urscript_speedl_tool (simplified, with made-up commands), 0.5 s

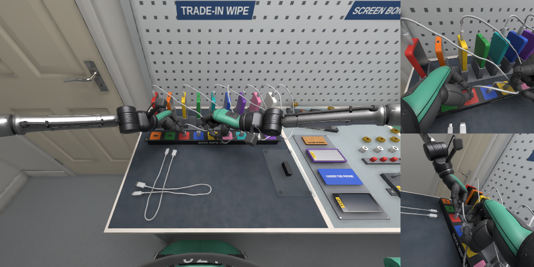R 26 399 365, -51 85 11, -68 -48 55, 3, tips 17 34 107, 18 60 108, 7 44 70, -10 41 62, -21 39 57. L -74 425 400, 61 80 -1, 5 -4 -100, 0, tips 16 -41 124, 17 -53 125, 6 -44 65, -10 -42 58, -22 -41 52. Base. Head 0 43. Camera 489, 0 74 67, 100 0 0

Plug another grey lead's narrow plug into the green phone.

right: speedl(in_tool([0.090, 0.026, -0.088, 0.15, -0.12, 0.24]), a=5)
right: rq_move(231)
right: set_thumb([0.000, 0.004, -0.002])
right: set_index([0.000, -0.003, -0.002])
right: set_middle([0.000, -0.004, 0.005])
right: set_ring([0.000, -0.002, 0.007])
right: set_little([0.000, 0.000, 0.003])
left: speedl(in_tool([-0.013, 0.014, -0.104, 0.00, 0.00, 0.00]), a=5)
left: rq_move(236)
left: set_thumb([0.001, 0.031, 0.003])
left: set_index([-0.004, -0.027, 0.003])
left: set_middle([0.000, -0.002, 0.008])
left: set_ring([0.000, 0.004, 0.010])
left: set_little([0.001, 0.002, 0.007])
set_base([0.000, 0.000, 0.000])
set_head([0.00, 0.00])
